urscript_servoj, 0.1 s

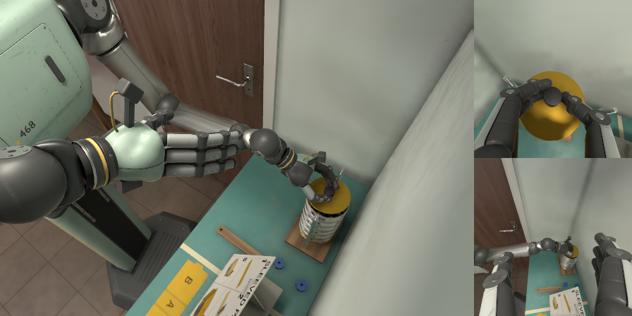R joints 73 49 -42 134 -62 -2 -171, 473 0 647, 35 82 -45, 93 -33 12, 126, tips 0 -75 145, 23 74 147, 0 74 147, -23 74 147. L joints 14 8 -14 92 4 -52 102, 717 192 264, 79 -1 -61, -1 -100 0, 25, tips 0 21 145, 23 -11 144, 0 -21 147, -23 -78 145. Torso joints 925. Base. Camera 657 -249 988, -25 53 -81, 94 35 -6
servoj([1.2686, 0.8536, -0.7330, 2.3399, -1.0773, -0.0285, -2.9879]) # right
rq_move(0) # right
set_thumb([0.000, -0.075, 0.145]) # right
set_index([0.023, 0.074, 0.147]) # right
set_middle([0.000, 0.074, 0.147]) # right
set_ring([-0.023, 0.074, 0.147]) # right
servoj([0.2370, 0.1374, -0.2521, 1.6129, 0.0781, -0.9145, 1.7869]) # left
rq_move(205) # left
set_thumb([0.000, 0.021, 0.145]) # left
set_index([0.023, -0.011, 0.144]) # left
set_middle([0.000, -0.021, 0.147]) # left
set_ring([-0.023, -0.078, 0.145]) # left
set_torso([0.925])
set_base([0.000, 0.000, 0.0000])

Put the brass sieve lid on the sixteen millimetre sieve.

servoj([1.2691, 0.8548, -0.7316, 2.3433, -1.0773, -0.0282, -2.9854]) # right
servoj([0.2487, 0.1300, -0.2549, 1.5666, 0.0807, -0.8800, 1.7849]) # left
rq_move(236) # left
set_thumb([0.000, 0.014, 0.143]) # left
set_middle([0.000, -0.009, 0.143]) # left
set_ring([-0.023, -0.079, 0.145]) # left
